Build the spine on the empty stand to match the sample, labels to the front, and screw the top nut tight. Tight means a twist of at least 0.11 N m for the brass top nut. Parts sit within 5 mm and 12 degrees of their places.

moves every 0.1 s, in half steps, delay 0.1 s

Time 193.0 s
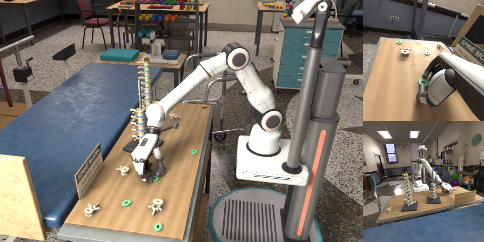C528 R471717530525594477432500426010t524542655i525586657m509561604r486557593l470555584e557599588

R502496501r500500496l501501496
R502480501t500508498i501494498m500500495r500500496l501501496
R499460502t500507498m500500496r500500496l501501496
R494428508499502502500i501493498m500500496r500501496l500501497
R488404516499506502500m500500496r500501496l500501497
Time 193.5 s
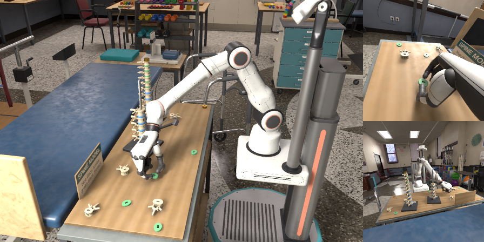C528 R470711530525594477432500427010t524543655i525587657m509562597r486557587l470557578e559598588

R477388528500512500500i501493497m500500496r499501496l500501497
R470384538500516500500m500500496r499501496l500501497
R470384548502520501500m500501497l500501497
R474384553503522502500m500501497r500502498
R477384555504524501500
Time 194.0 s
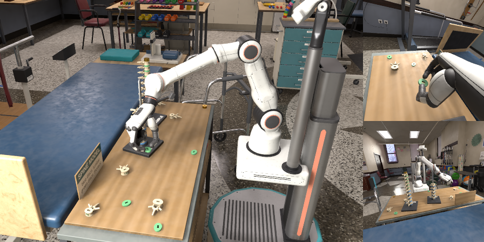C528 R463682540520594474422499438010t524543655i525587657m509562591r486558581l469559573e570592592

R482386559504526501500m500502499r500502499l500501499
R486386559503526502500
R492384561504528505500
R498386560502528504500
R501384560501530506500
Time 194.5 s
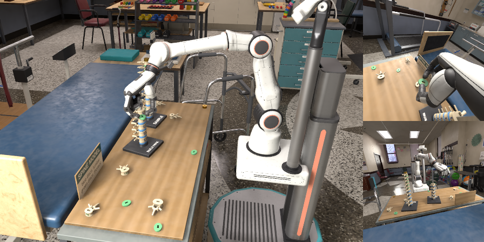C528 R458648557509596472407498462011t524543655i525587657m509564589r486560580l469560572e585588595

R502388561499532504500
R505390568496534505500
R507402582495538504500
R506420596494544501500
R501444610495548496500
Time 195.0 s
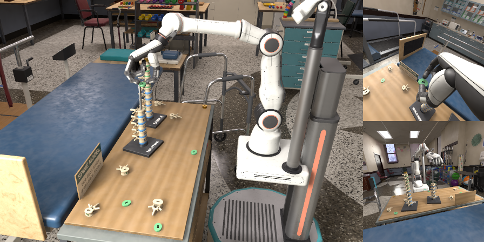C528 R458622575496595468401493492011t524543655i525587657m509564589r486560580l469560572e594586596

R500470616498550493500
R498488608498546493500
R497502589499538494500
R493514567502530494500
R493522544501524496500
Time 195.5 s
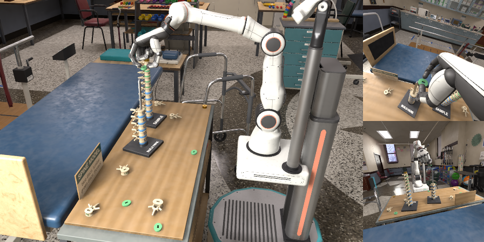C528 R457617603487594468407499535011t524543655i525587657m509564589r486560580l469560572e597586597

R492524514501516498500
R491522491501508498500
R492514487
R498506493
hold
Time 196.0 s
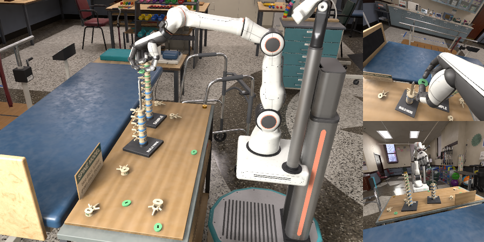C528 R455622604485594469410500543011t524543655i525587657m509564589r486560580l469560572e597586597

hold
R498500489502502501500
R493502475
R489506465502502501500
R489510465502502501500
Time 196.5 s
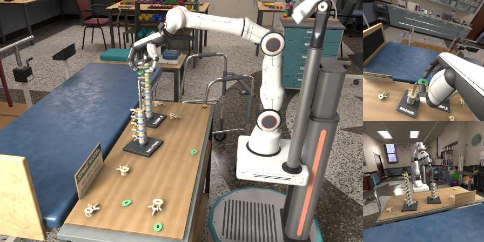C528 R454622600485594470410499544011t524543655i525587657m509564589r486560580l469560572e597586597

R493512475502502501500
R499512492
R500510500
R502508501
hold
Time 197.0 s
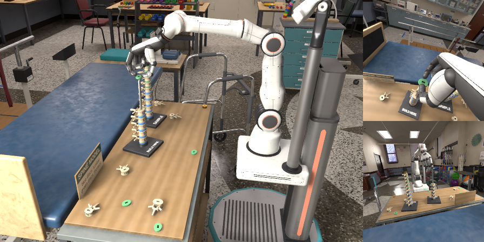C528 R452625596484594471411498545011t524543655i525587657m509564589r486560580l469560572e596586596

hold
R502498501
hold
R502500501
R503506502
R503514502
R503518500
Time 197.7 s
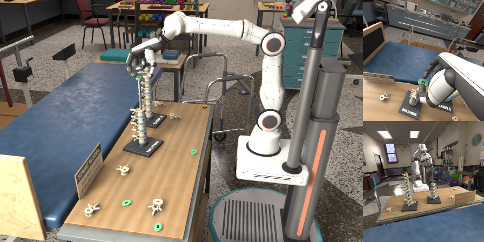C528 R452627596484594471411498545011t524543655i525587657m509564589r486560580l469560572e597586596

R503520500
R502528501
R502540501
R502564501
R502582501
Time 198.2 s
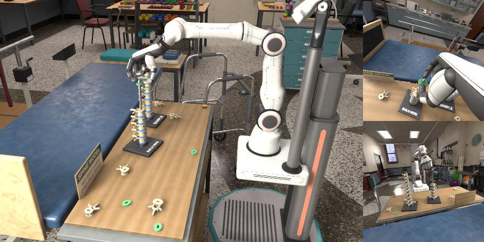C528 R452636596484594471410498544011t524543655i525587657m509564589r486560580l469560572e598586596

R502596501t501506498i501492496r499501499
R502596501
R502582501500502500500
R503560500
R504538501
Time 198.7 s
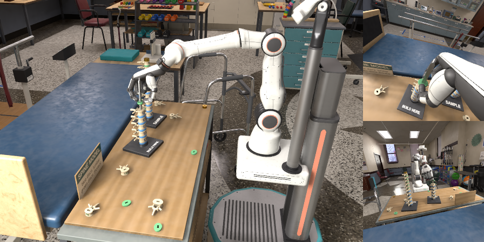C528 R452658596484594471410499544012t525542655i525586657m509564589r485561579l469560572e597586596

R503520502t501505498i501495497
R503508500t500502499i500498499
R503502500t500499500i500501500
Rt500498500i500501500
R502498501t500497500i500502500
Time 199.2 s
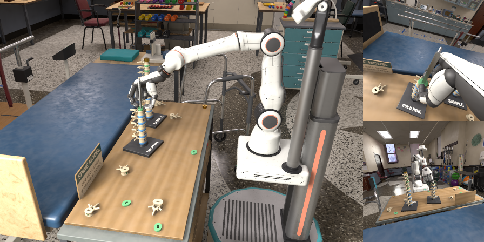C528 R452664596484594471411499545012t525542655i525587657m509564589r485561579l469560572e596586596

Rt499496500i499505500m500499502r500499502l500499502
Ri499507500m500499508l501496504
Rt500499500m500499508r500497508l502495506
Rm499500509r500498505l501499505
R502496501m499499507l501500504
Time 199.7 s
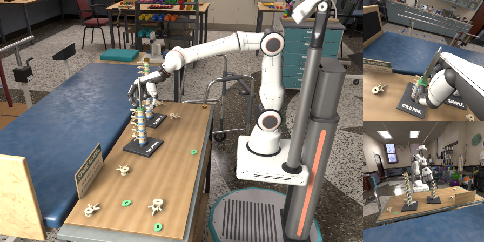C528 R452664596484594471411499545019t524538655i524594657m509563597r486558585l469555577e596586596

R502482501m500499506r500498505l501500502
R502460504502500501500t500498500i500502500m500499504l501500502
R506430509505500504500t499493500i499507500r500499504l500500502
R512404514510500507500r500500503l500500502
R517386510517500515500r500501502l500500503
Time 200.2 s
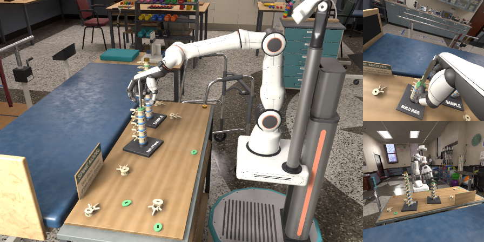C528 R452656597483595472411497545022t524536655i524598657m509562605r486556591l469556581e598586596

R520380500520502520500r500501502
R519392481520500520500l501500502
R515416462517498517500
R512446437511496513500
R511474417504492508500
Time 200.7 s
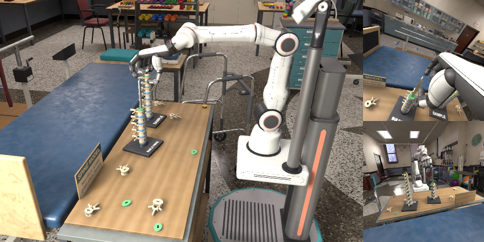C528 R456628595467594488413475543029t523531655i523602657m509562605r486557594l470556584e611586596

R510506398500488503500
R511530389496486499500
R514548386492488494500
R515560392491490491500
R515572397493490490500
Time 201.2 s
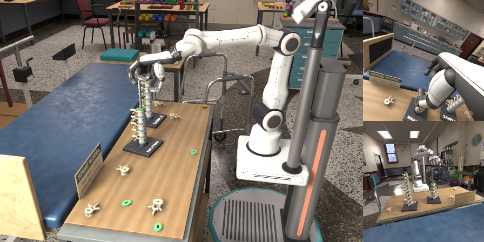C528 R459631565467593485410474535029t523531655i523602657m509562605r486557594l470556584e610586598

R516580407494492488500
R516590413492496487500
R516596417491500489500
R519598420493500490500
R521596421493500490500
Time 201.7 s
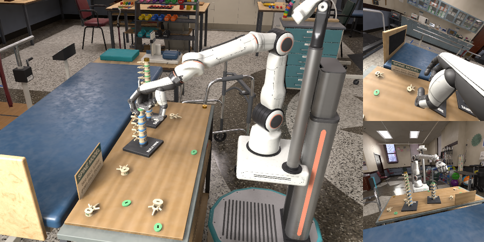C528 R462652542476595479407484533029t523531655i523602657m509562605r486557594l470556584e603586595

R523592420491498491500
R527588418492496494500
R533584418492496494500
R538584417493496492500
R542584419493496492500
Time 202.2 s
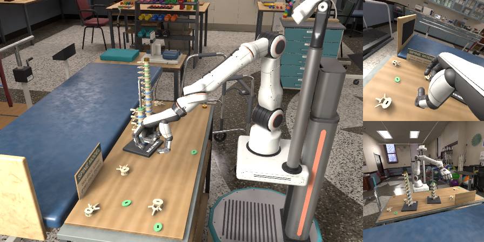C528 R470679516484595473405493532029t523531655i523602657m509562605r486557594l470556584e591587586

R543582425492496494500
R538574438492494494500
R529566454
R516552472497498498500
R506540482
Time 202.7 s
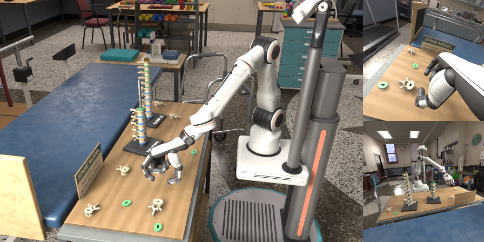C528 R479698499489594468404499529029t523531655i523602657m509562605r486557594l470556584e585589578

R499518494
R500504500498500499500
hold
hold
hold
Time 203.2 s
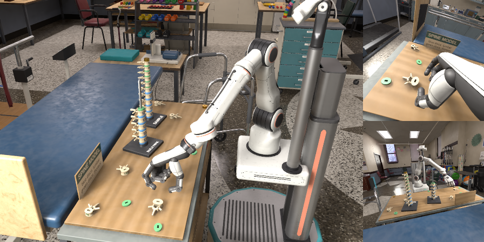C528 R480704497490594467404500528029t523531655i523602657m509562605r486557594l470556584e582591575

hold
hold
R500496503
hold
R500498503
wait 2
R494504488
R484512474
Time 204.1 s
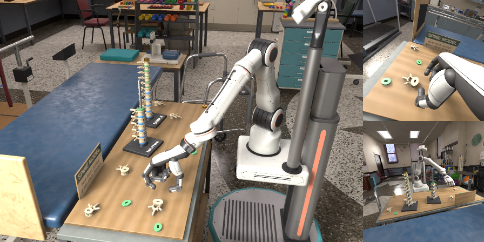C528 R480704497490594467404500528029t523531655i523602657m509562605r486557594l470556584e582591574

R481532469
R484548474500498500500
R490548483
R496536495t500502499i500497499
R502518501t501505499i501495499
